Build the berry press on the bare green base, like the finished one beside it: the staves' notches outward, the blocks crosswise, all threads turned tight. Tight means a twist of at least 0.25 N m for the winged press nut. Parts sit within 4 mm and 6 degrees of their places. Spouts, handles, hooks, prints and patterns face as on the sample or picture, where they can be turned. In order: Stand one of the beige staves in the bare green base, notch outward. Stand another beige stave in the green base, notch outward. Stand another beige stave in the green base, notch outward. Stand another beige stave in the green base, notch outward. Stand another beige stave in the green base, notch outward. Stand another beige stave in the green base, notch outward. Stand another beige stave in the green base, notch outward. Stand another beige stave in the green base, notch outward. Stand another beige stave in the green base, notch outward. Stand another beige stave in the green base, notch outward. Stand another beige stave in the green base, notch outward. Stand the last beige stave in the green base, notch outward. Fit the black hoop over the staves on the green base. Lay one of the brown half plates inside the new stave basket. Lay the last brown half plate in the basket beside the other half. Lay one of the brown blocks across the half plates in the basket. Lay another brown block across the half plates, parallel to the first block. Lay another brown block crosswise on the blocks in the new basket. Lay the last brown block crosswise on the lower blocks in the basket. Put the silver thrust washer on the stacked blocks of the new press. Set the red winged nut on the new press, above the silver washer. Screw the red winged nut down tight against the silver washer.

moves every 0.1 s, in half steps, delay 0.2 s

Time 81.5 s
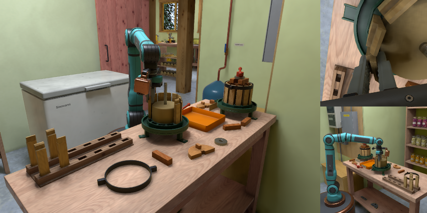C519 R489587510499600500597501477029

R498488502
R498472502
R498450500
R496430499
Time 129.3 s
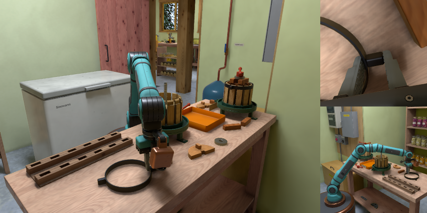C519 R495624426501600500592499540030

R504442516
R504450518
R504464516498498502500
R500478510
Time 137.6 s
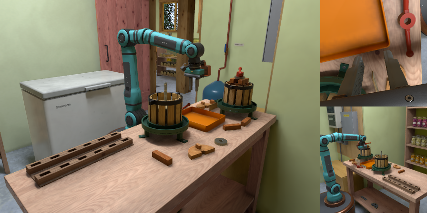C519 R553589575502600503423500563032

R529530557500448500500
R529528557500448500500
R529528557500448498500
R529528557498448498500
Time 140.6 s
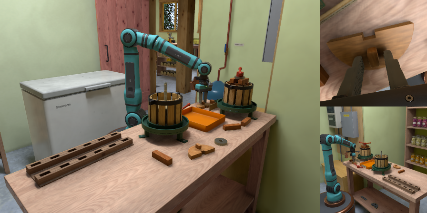C519 R574621614500600500414500449032

R498498500500500500468
hold
hold
hold
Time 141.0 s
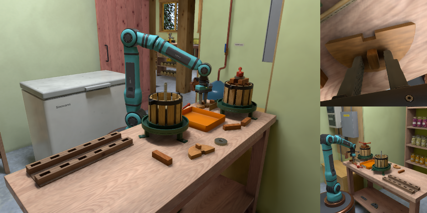C519 R574622614500600500414500449017

R498494502
R498480502
R498460500
R494436493500510500500
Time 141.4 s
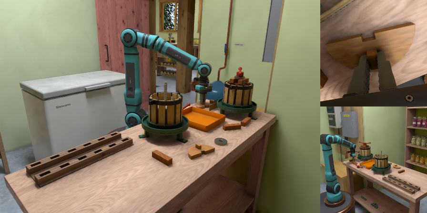C519 R574621614500600500414500449013

R488418484500520500500
R483414471500534500500
R477416462500542500500
R474426450500548500500
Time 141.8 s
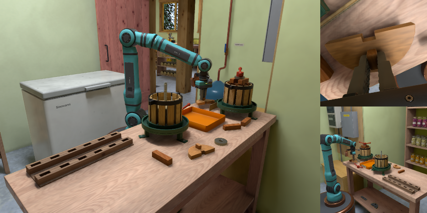C519 R573610612500600500410500456013

R471434445500552500500
R469440437500552500500
R466444434498552500500
R468448431498552500500
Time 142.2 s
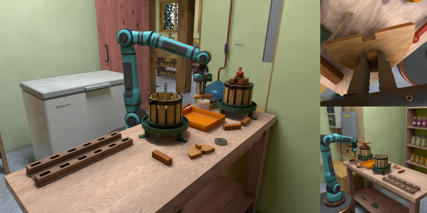C519 R569599603500600501401500483013

R467450429498552500500
R467454428498552500500
R467456426498552500500
R466460424498552500500
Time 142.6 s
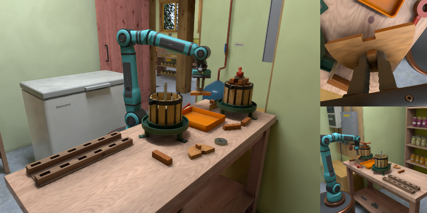C519 R564591592500600501401500512013

R468462423500552500500
R468462423500552500500
R468464423498552500500
R468464421498552500500
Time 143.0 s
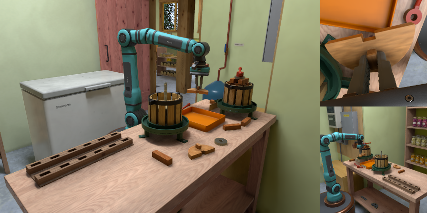C519 R559586579500600501409500540013

R468466421498552500500
R470466421498552500500
R470468421498552500500
R470468421498552500500
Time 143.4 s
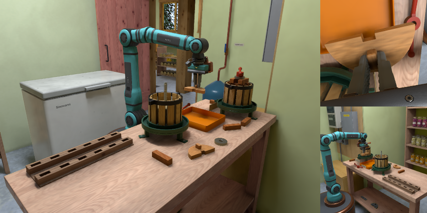C519 R554580566500600500424500565013

R468468421500552500500
R469468419500552500500
R469470419500552500500
R469470419498552500500
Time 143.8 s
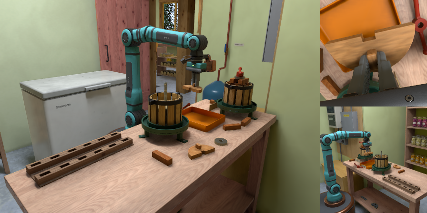C519 R550576553500600501446500584013

R467472419498552500500
R467474419498552500500
R467474419498552500500
R467474419498552500500
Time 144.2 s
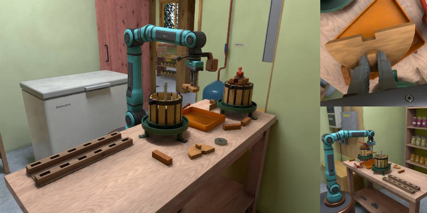C519 R545572541500600500470500595013

R465474420500552500500
R463474420500552500500
R463478420500552500500
R461478421498552500500
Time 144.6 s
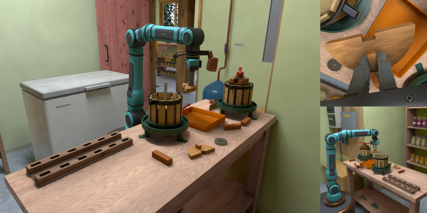C519 R540568526500600500502500600013

R457480422498552500500
R454482422498552500500
R450486425500552500500
R445492429500552502500
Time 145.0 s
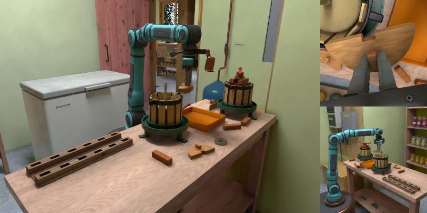C519 R533565513501600500531500595013

R438496436500550502500
R431506448498548502500
R428514463498542500500
R434518482498530500500
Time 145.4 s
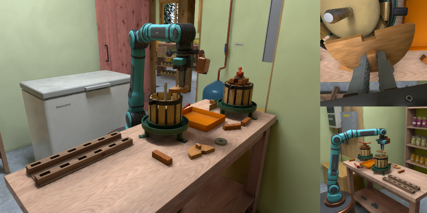C519 R524565502500600500557500582013

R444518496500518500500
R464512504
hold
hold
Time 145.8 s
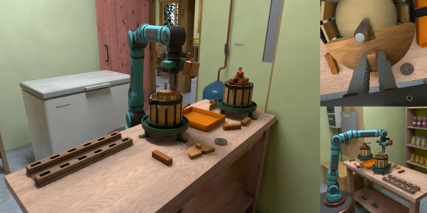C519 R515568500500600500568500573013

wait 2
R498506500498500500500
R498518500
R498528500
R498534500
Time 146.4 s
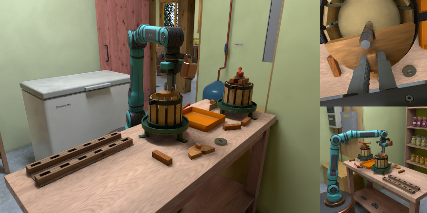C519 R514569500500600500568500573013

R498538502
R498538502
R498538502
R498534502
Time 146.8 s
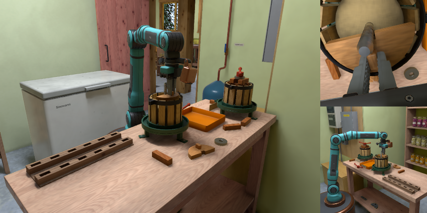C519 R514575500500600500568501573013

R498528502
R498522502
hold
hold
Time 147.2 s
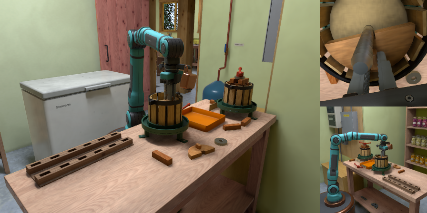C519 R514581500500600500568501573013

hold
R498500500500500500519
hold
hold
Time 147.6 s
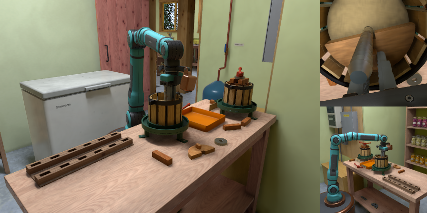C519 R514582500500600500568500573015

hold
R498494502
R498482502
R500466502
R503450495500502500500
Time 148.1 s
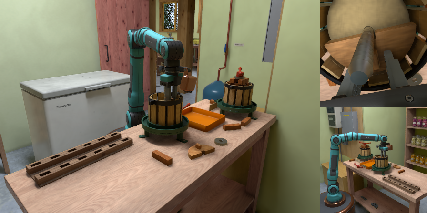C519 R514582500500600500568500573032

R511440485
R525446466500506500500
R541462446500510500500
R553496426500512500500
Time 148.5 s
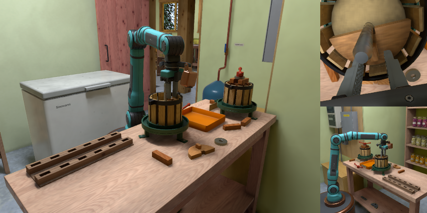C519 R515575498500600500569500573032

R561532416500514500500
R561564416500516498500
R558584421500516498500
R553596426498516498500
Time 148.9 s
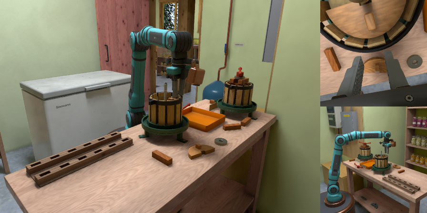C519 R524575486499600500573500568032

R550602431498516500500
R548606434500516500500
R547606436500516500500
R543602439500516498500
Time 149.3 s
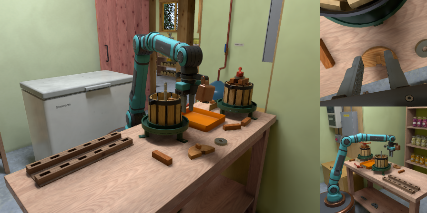C519 R533590474500600500579500561032

R539592446498514498500
R529572458498510498500
R520552471
R511528485
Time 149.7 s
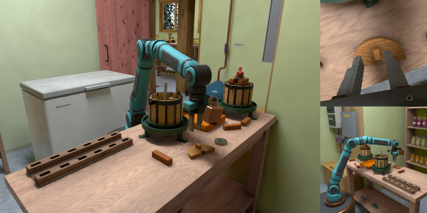C519 R540607464500600500584500554032

hold
R500500500500500500500
R498498502
hold
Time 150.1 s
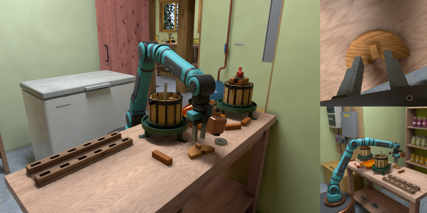C519 R542612461500600500585500553032

hold
R500506502
R500516502
R500530502
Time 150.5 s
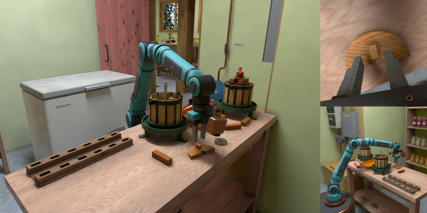C519 R542613461500600500585500553032

R498538502
R498534502
R498526500
R498514500
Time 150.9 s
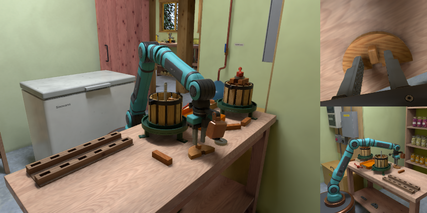C519 R543618461500600500585500553032

hold
hold
R498496502500500500468
hold
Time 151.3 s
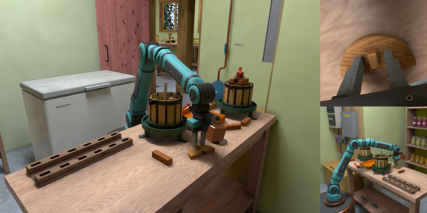C519 R542621461500600500585500553032

hold
hold
R498494502
R498480502
R498458502
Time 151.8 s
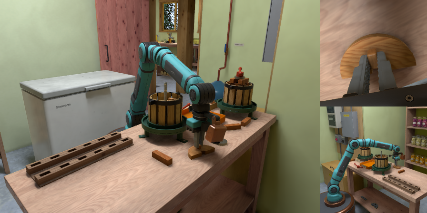C519 R542621461500600500585500553013

R494426510
R490396519500498500500
R485376532500494500500
R479362542500492500500
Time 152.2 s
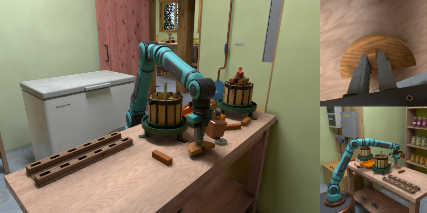C519 R542612462500600500585500553013

R473362553500490500500
R468362559500490500500
R465366563500490500500
R460368569500492500500
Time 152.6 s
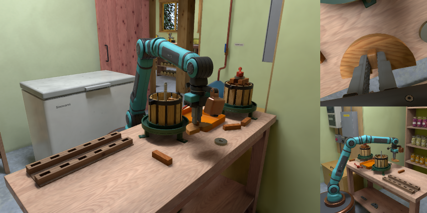C519 R539593468500600500583500556013

R457372571500492500500
R449374575500492500500
R444380578500490500500
R437388582500490500500
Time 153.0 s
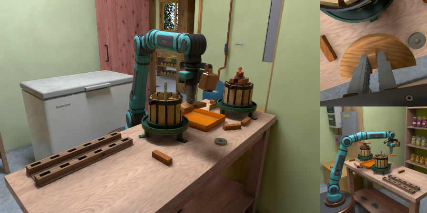C519 R532570480500600500579500561013

R430398588500490500500
R421410592500490500500
R411426596500490500500
R403444598500490500500
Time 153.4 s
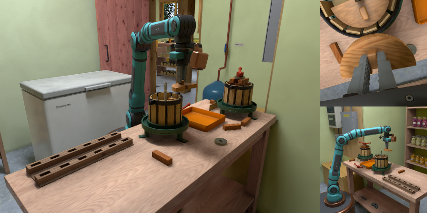C519 R521553494500600499576500565013

R396472600500492500500
R397500595500492500500
R411534578500492500500
R434562554500492500500
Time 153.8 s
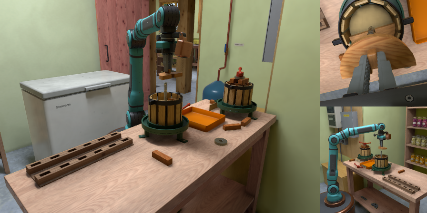C519 R508547507500600499573500569013

R468584522502492502500
R497592497
R516580482500496500500
R522558481
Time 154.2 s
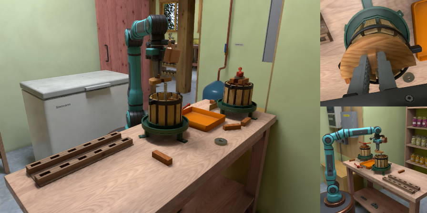C519 R498559515500600500569500572013

R516530488
hold
hold
hold
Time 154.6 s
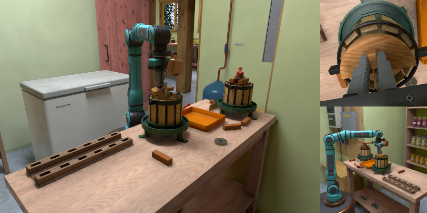C519 R501567512500600500569500573013

hold
R500508502500498502500
R500518502
R500530502
R498534500
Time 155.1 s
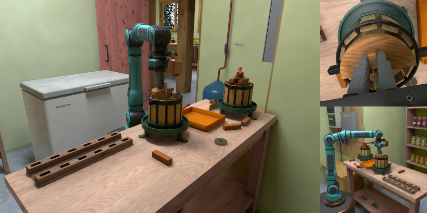C519 R501568512500600500568500573013

R498536500
R498538502
R498538502
R498536502
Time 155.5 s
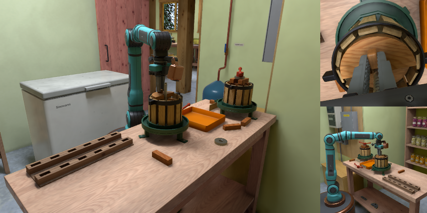C519 R501574512499600500568500573013

R498530502
R498522502
hold
hold
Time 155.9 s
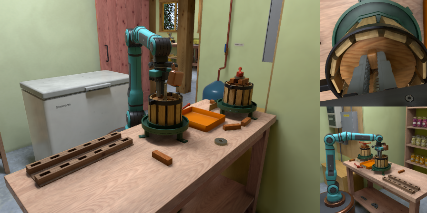C519 R501580512499600500568500573013

R498500502
hold
hold
R498498502
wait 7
R498498502500500500515
hold
hold
hold
hold
hold
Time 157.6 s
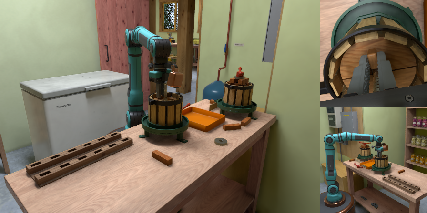C519 R501581512499600500568500573019

R498494502
R498480500
R500464502
R503448512500502500500
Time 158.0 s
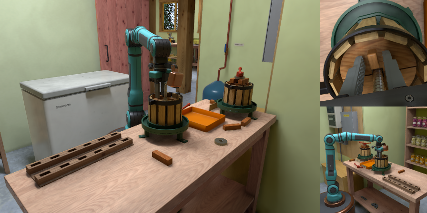C519 R501580512499600500568500573028

R512438526500504500500
R532432548500508500500
R556438567500514500516
R586454573500518500500
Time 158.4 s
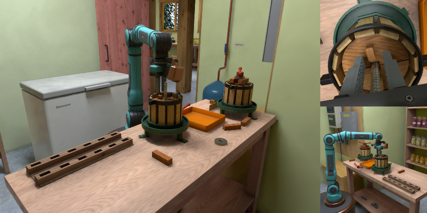C519 R502573514499600500569500573028

R609476565500520500525
R626500549500522500500
R633520533500522498516
R635538516500522498500
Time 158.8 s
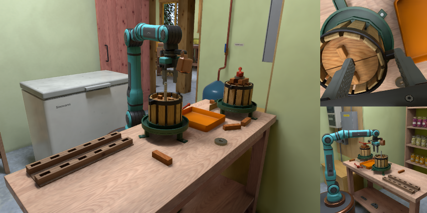C519 R519566525499600500576501564061

R633548507500522498516
R633558496502522498500
R629562491502522498516
R626568486500522498500
